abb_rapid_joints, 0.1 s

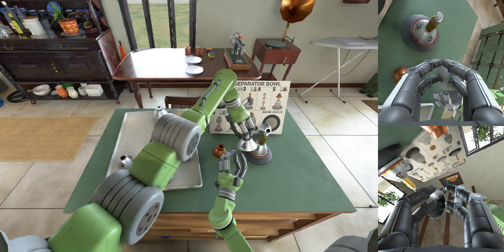R joints -25 -61 66 71 -104 -60 76, 486 -199 134, 92 -32 23, 18 86 48, 18, tips 19 -17 146, 18 17 146, -18 17 146, -18 -16 146. L joints -31 70 19 8 74 -119 103, 547 -246 188, -31 -45 -84, -81 -34 48, 0, tips 18 8 146, 18 -5 146, -18 -8 146, -18 16 146. Torso joints 726. Base. Camera 114 -2 694, 70 0 -72, 0 -100 0
T_ROB_R: MoveAbsJ [-24.9,-60.7,65.5,71.3,-104.0,-60.5,76.4], vmax, fine, tool0;
T_ROB_R: g_MoveTo 17.6;
T_ROB_R: Set_thumb [18.6,-16.9,146.4];
T_ROB_R: Set_index [18.4,16.7,146.1];
T_ROB_R: Set_middle [-18.4,16.9,146.2];
T_ROB_R: Set_ring [-18.4,-16.4,146.2];
T_ROB_L: MoveAbsJ [-31.4,69.6,18.5,8.2,73.6,-119.4,103.1], vmax, fine, tool0;
T_ROB_L: g_MoveTo 0.0;
T_ROB_L: Set_thumb [18.4,7.9,146.1];
T_ROB_L: Set_index [18.4,-5.0,146.1];
T_ROB_L: Set_middle [-18.4,-7.8,145.5];
T_ROB_L: Set_ring [-18.4,15.5,145.8];
Set_torso [725.6];
Set_base [0.0,0.0,0.0];

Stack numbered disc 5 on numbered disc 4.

T_ROB_R: MoveAbsJ [-23.4,-63.4,64.7,73.8,-105.9,-59.7,78.2], vmax, fine, tool0;
T_ROB_R: g_MoveTo 17.9;
T_ROB_R: Set_index [18.4,16.8,146.0];
T_ROB_R: Set_middle [-18.4,17.2,146.7];
T_ROB_R: Set_ring [-18.4,-16.3,146.1];
T_ROB_L: Set_thumb [18.4,5.6,145.4];
T_ROB_L: Set_index [18.4,-1.9,144.2];
T_ROB_L: Set_middle [-18.4,-6.0,144.8];
T_ROB_L: Set_ring [-18.4,13.5,145.2];
